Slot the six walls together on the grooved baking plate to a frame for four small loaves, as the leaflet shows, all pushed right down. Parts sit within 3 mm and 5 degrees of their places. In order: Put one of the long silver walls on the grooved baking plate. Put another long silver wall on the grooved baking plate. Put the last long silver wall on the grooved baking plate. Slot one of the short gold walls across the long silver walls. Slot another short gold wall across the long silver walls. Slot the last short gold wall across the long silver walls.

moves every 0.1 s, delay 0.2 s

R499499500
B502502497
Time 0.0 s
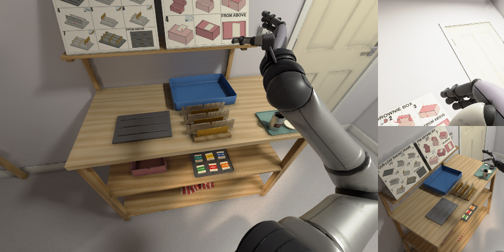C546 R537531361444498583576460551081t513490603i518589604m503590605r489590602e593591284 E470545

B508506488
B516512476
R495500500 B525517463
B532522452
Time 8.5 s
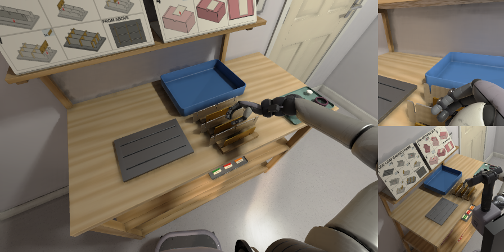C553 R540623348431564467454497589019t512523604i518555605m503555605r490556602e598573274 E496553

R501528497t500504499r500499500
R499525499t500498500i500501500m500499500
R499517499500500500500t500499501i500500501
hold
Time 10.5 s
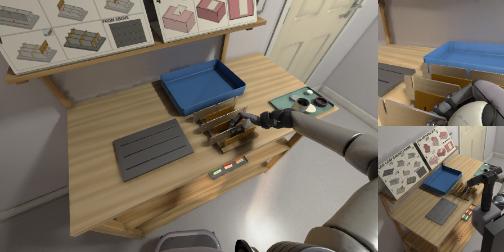C553 R543635346431564467455497589000t513534604i518544606m504544605r489543603e598577275 E496553

hold
R499496499504499502500
R499492498509497503500
R499483498512496505500
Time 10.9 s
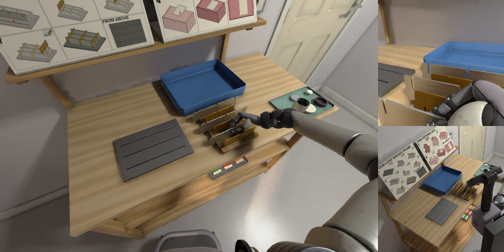C553 R543635346431564468455496589000t513534604i518544606m504544605r490543603e598577275 E496553

R500473498511496504500
R501459496508498503500
R499449495
R483452499i498481491m500496498e505490491
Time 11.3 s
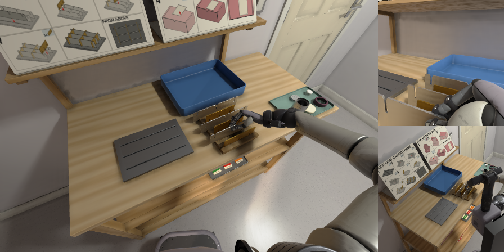C553 R543628345429565473452483586000t514534604i518544606m504543604r490541603e600576272 E496553

R464463504e497492506
R446477509
R435486512
R429492511
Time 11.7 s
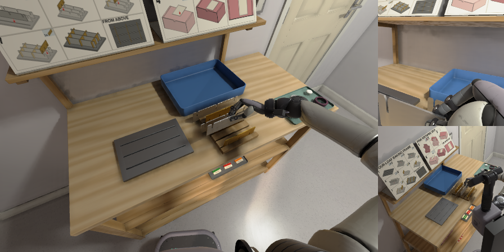C553 R534615347428565474452481586000t514534604i517544606m503543604r490541602e600573271 E496553

R427494509
R427496506501501499500
R427497503t502528485
R427499500
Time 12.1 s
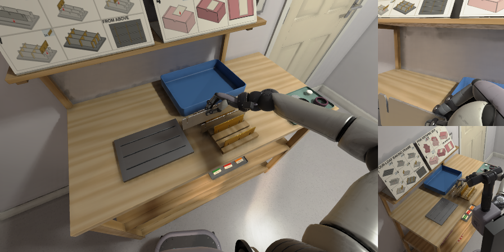C553 R510612350429565474452481585000t514534604i517544606m503543604r490540602e592570282 E496553

R426499498501501499500
R426500495
R426501493501501499500
R427503489501501499500
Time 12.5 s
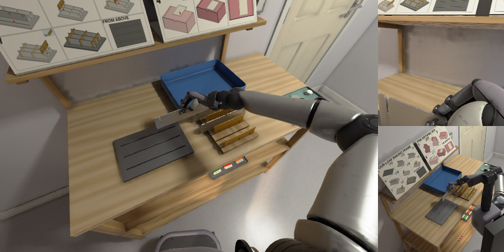C553 R486612350429566475452481586000t513534604i517544606m503543604r490540602e580566294 E496553

R429505487501501498500m501497499
R434509486
R442515486
R461525490
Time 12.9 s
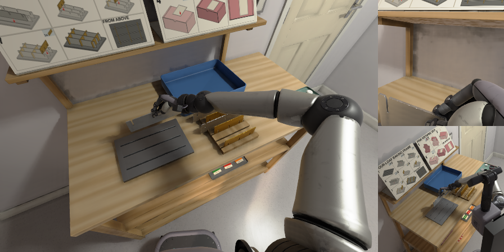C553 R462614347430567475452482586000t513534604i517544606m504543605r490540602e564563302 E496553

R480533493
R494535497
R499532498
R500522499
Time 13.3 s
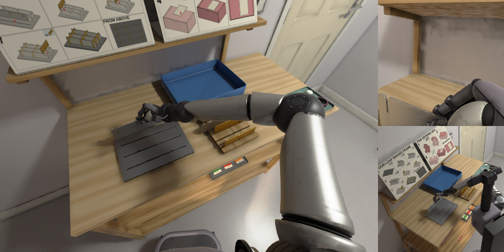C553 R453624345430567476452482586000t513534604i517544606m504543605r490540602e556570306 E496553

hold
hold
hold
hold
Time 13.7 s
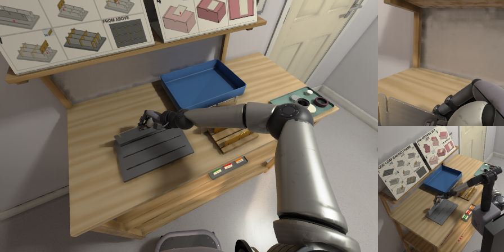C553 R453630344430567476452482586000t513534604i517544606m504543605r490540602e556575306 E496553

R499499499
hold
R500501500t501528485m500498499r501495497
R501503500499499499500
R502505500
R501506500
R500506499500500500500
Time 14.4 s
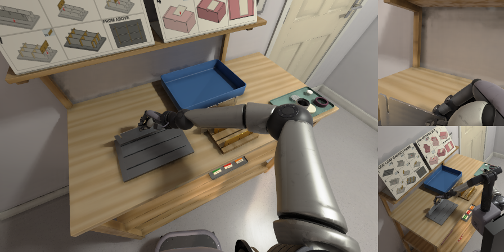C553 R453630345431568475452482586000t513534604i517544606m504543605r490540602e556576306 E496553

R499506499
R499505499
R500505499
hold
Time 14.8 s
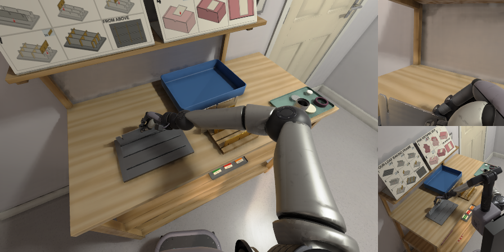C553 R453633345431568475452483586000t513534604i517544606m504543605r490540602e556578306 E496553

R500502499
hold
hold
R499499499
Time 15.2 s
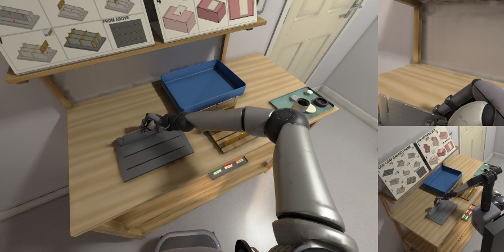C553 R453634345431567475452483586000t513534604i517544606m504543605r490540602e556579306 E496553

hold
R498499499
R497500498500500501500
R496501498499500502500
R498503498499500503500
R500503499499500503500
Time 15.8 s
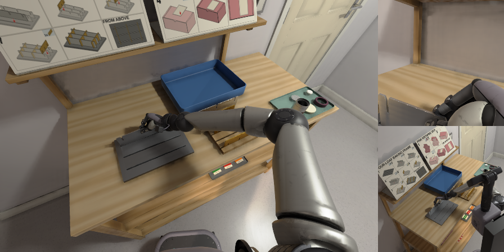C553 R453634345430567475452482586000t513534604i517544606m504543605r490540602e556580306 E496553

R501504499499500503500
R500504499499500503500
hold
R499501499
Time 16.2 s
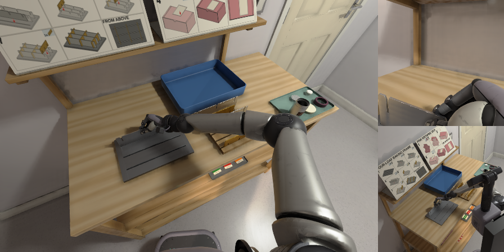C553 R453635345428564474453482586000t513534604i517544606m504543605r490540602e557585305 E496553

hold
hold
Rt500515494i500490496m500499500r500498499
R499501499t499500500i500499500m500499500r500500501
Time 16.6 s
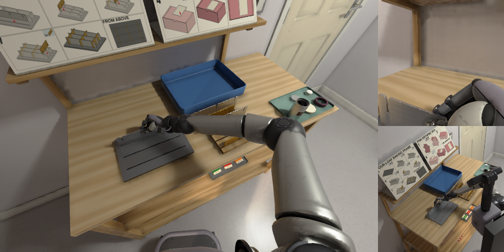C553 R453636345427563473453482586000t513534604i517544606m504543605r490540602e557586305 E496553

Rt500498500i500501500m500502500r500502500
Rt500497500i500502500m500503500r500503500
Rt500497500i500506501m500504500r500504499
Rt499494499i500510499m500507500r500509500
Rt499494499i500512499r500509500
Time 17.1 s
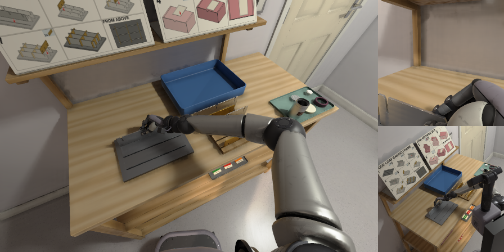C553 R453636345427563473453482586003t514530605i518545606m504546605r490543602e557586305 E496553

Rt499497500i500506498
Ri500501499m499502500
hold
Rr499501500
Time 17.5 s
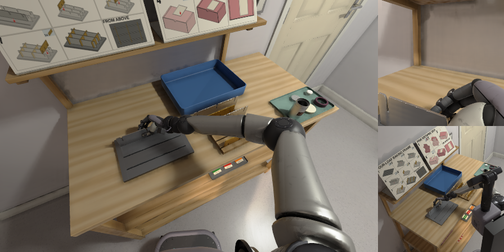C553 R453636345427563473453482586016t513525604i517555605m504552605r490552602e557586305 E496553

hold
hold
R499486499
R501472500
R507460502
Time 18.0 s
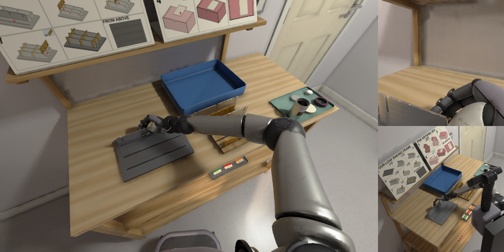C553 R453635345427563473453482586015t512526605i517553605m503552605r489553602e557585305 E496553

R517458504m500501501r500501500
R535468509499500499500
R551479514498500499500t500499500i500501500m500501500
R563489515
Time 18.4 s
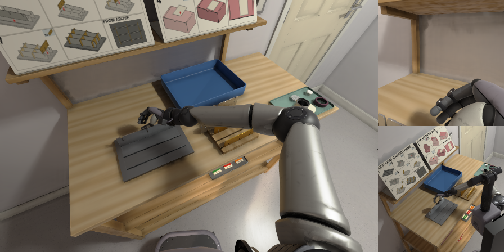C553 R458623346427563474453482586015t512526605i517553605m503553606r489554602e562574304 E496553

R567493514498500499500m500501500r500501500
R568495511498500499500
R568496509497500498500t500499500i500501500
R568497506497500498500
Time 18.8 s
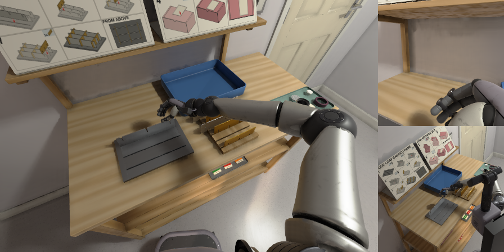C553 R479620351428563472453485587017t512525605i517554605m503554605r489555602e576572298 E496553

R569498504497501498500e533501473
R569500501497501498500e531503472
R569501499497501498500e529504471
R569502495497500498500
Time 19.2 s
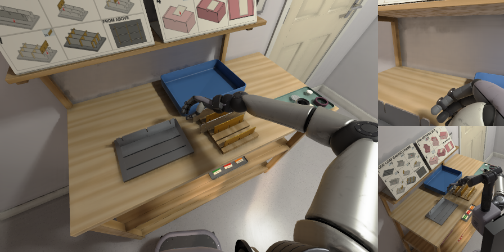C553 R503619353429564471454488588018t512524605i517554605m503554606r489555602e587573289 E496553

R568502493496500498500
R568503490496501498500
R563505491496501497500
R543507506
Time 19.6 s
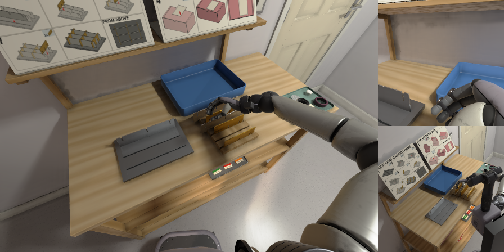C553 R526620351430564469454493589018t512524605i517555605m503554606r489555602e595573279 E496553

R518510524498500498500
R497510533
R488508532
R489504520
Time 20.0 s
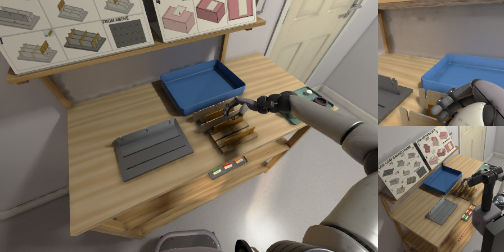C553 R537623356431564467455496589018t512524605i517555605m503554606r489555602e593574282 E496553

R494501509
hold
hold
hold
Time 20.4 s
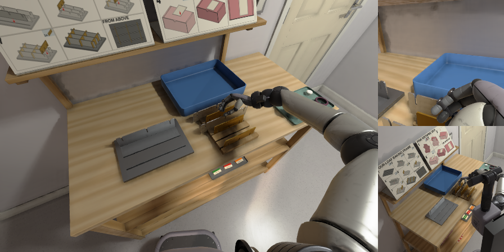C553 R535624361431564467455497589018t512524605i517555605m503554606r489555602e589575286 E496553

R499507500
R499514500t500501500
R500521499
R500523499500500500500i500501501m500499500r500499500
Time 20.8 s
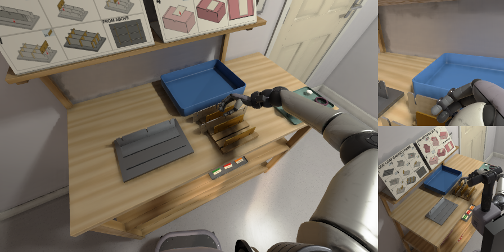C553 R535626361431564467455497589018t512524605i517555605m503554606r489555602e589576287 E496553

R500522499i500499501
R499519499i500499500
R499513499
hold
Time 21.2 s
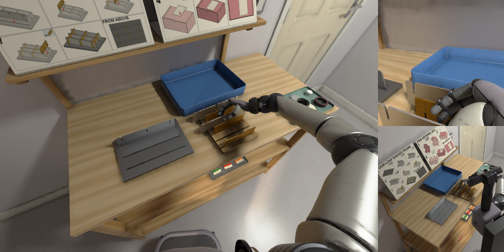C553 R535634361431564467455497589017t512525605i517554606m503553605r489554602e587580288 E496553

hold
Rt500505500i500496500m500495500r500496500
Rt500506500i500495500r500495500
R499500500t500506500i500495500m500494500r500495500
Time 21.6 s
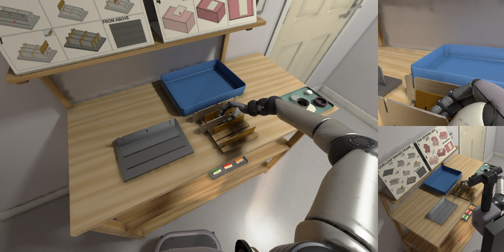C553 R535636361431564468455496589015t512526605i517553605m503552606r489553602e587581288 E496553

Rt500506500i500495500m500494500r500495500
Rt500505500i500495500m500494500r500495500
Rt500506500i500495500r500495500
Rt500503499m500498499r500493500
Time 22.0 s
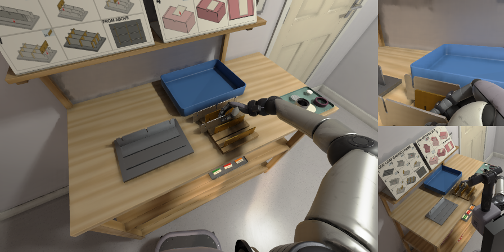C553 R535636361431564467455497589001t512532605i517547606m503545606r489546602e587581288 E496553

Rt502513494i500494497m501496497r501495499
Rt503524488i499489494m501493495
Rt504531483i499486492m501491495r502494497
Rt504529485
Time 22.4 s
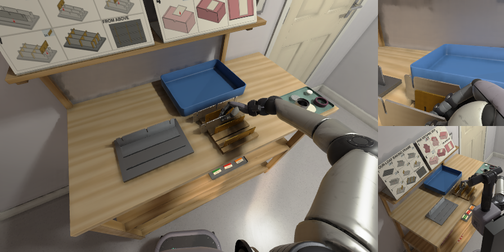C553 R535636361431564467455497589000t513534604i518544605m504544605r489543603e587581288 E496553

Rt504528485r501494497
hold
hold
hold
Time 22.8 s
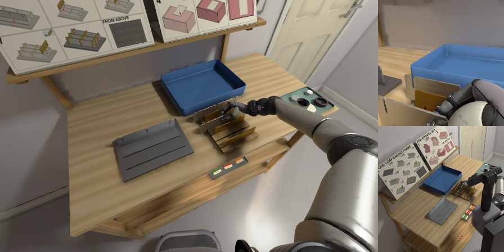C553 R535636361431564467454496589000t513535604i516545605m504544605r489543603e587581288 E496553

hold
R500496499504499502500
R500492498508498503500
R500483498511497505500
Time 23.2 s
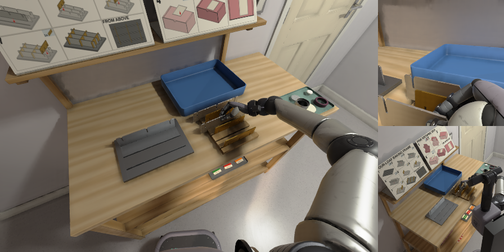C553 R535636361431564468454495589000t513535604i516545605m504544605r489543603e587581288 E496553

R499474497511497504500t503527486i501485493
R500460496508498503500
R499450495
R485452499e507483494
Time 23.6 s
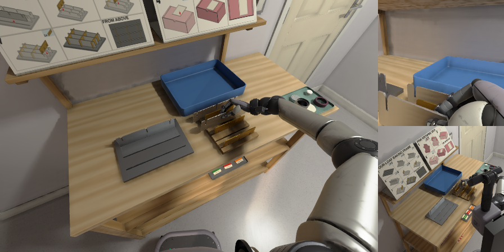C553 R535629361429565473452483586000t513535604i516546605m504544605r490541602e590580285 E496553

R468462504
R449475509
R437485511501500499500
R430491507
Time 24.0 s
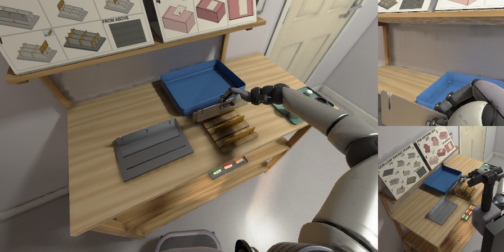C553 R527615362428565474452481586000t514535604i517546605m504543605r490541602e590575286 E496553

R429494502
R429495495501501499500
R430496488
R431497479501501499500
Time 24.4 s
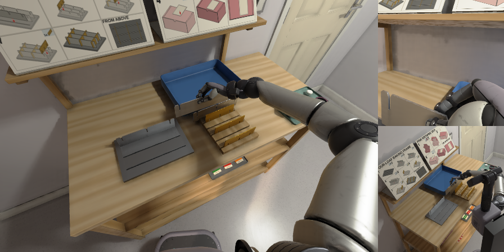C553 R504613364429566474452481586000t514535604i517546605m504543605r490541602e582572293 E496553

R434498472501501499500t501526486i500483492r500498499
R438500464
R442501458501501499500
R446503452
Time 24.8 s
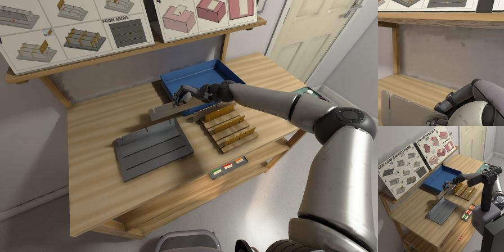C553 R481612356430567475452481586000t514536604i516546605m504543605r490541602e574567298 E496553

R451505448500501499500
R458509449500501499500
R466515454
R478525468
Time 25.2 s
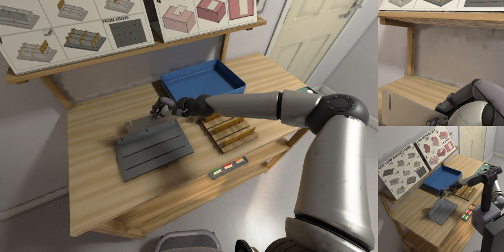C553 R464614340430567476453481586000t513536604i515546605m504543605r489541602e568561300 E496553

R489533482
R496535493t500525486i501482491
R499532498
R500521499
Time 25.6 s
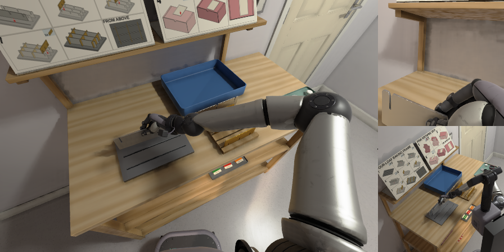C553 R459624332430567477453481587000t513536604i516546605m504543605r489541601e564566303 E496553

hold
R500502500i500483492
hold
hold
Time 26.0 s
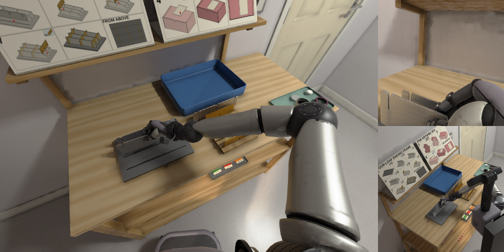C553 R459629332430567477453481586000t513535604i516546605m504543605r489541602e564571303 E496553

hold
R499501498503498499500t500525487i501482491
R499503498505497500500
R499504498506496500500
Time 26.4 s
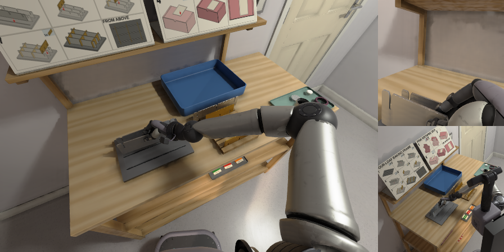C553 R459630332430568477453481586000t513535604i516546605m504543605r489541602e564572303 E496553

R500504498505496500500
R500504498504497500500i499484492m500493496
R499504498
R499505499i498485493
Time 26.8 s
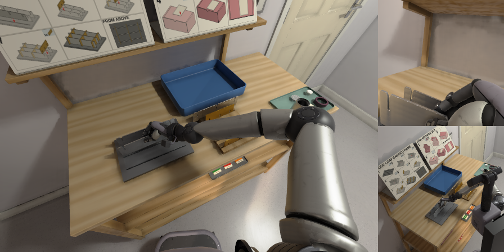C553 R459631332431569478449476583000t513535604i518546605m504543605r489541602e565575303 E496553

R499506499i496490495r501495498
R500506500i495492497
R500506499
Ri498486493
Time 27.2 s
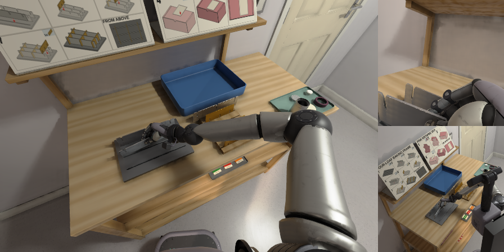C553 R459633332431569478449475582000t512535604i519546605m504544605r489542602e565577303 E496553

Ri498482491
R499500499i497484492
Ri496488495r501495497
Ri498485493r501495497
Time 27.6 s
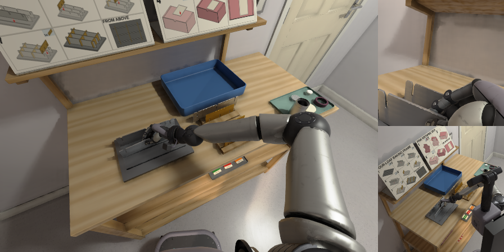C553 R459634332431569478449475582000t513535604i518546605m504544605r489542602e565579303 E496553

hold
R499498499
R499495499
R499492499499500499500
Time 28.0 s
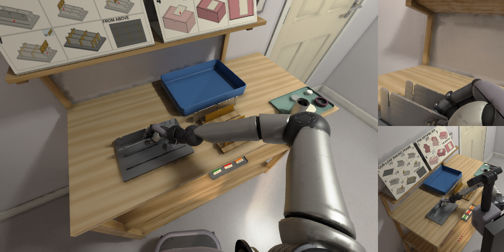C553 R459634332431569478449475582000t512535604i519546605m504544605r489541602e565578303 E496553

R498492500497500497500
R498493500495501495500
R498494500495501493500
R499495500496501494500
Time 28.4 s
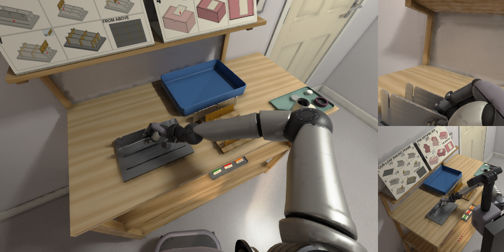C553 R459632332433570476448479583000t512535604i519546605m504544605r489541602e564574304 E496553

hold
hold
hold
hold
